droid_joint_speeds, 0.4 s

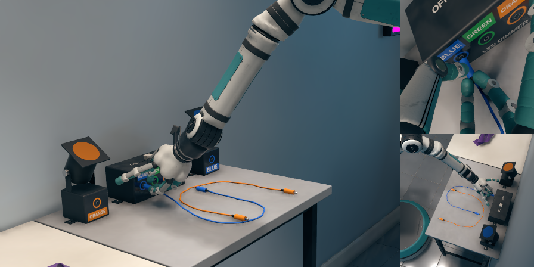R joints -12 66 81 64 -25 140, 820 68 909, 72 -24 -66, -62 21 -75, 12, tips 0 -10 144, 99 -32 140, 9 13 147, -9 13 147, -99 -32 140. Torso joints 817. Base. Camera 81 1408 1399, 40 -89 -23, -92 -40 -3

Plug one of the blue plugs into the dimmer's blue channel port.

[0.00, 0.01, -0.03, 0.04, 0.01, -0.05, 1.00, 0.000, 0.000, 0.000, 0.003, -0.002, -0.003, 0.000, 0.000, 0.000, 0.000, 0.000, 0.000, -0.005, -0.002, -0.003, 0.000, 0.000, 0.000, 0.000]
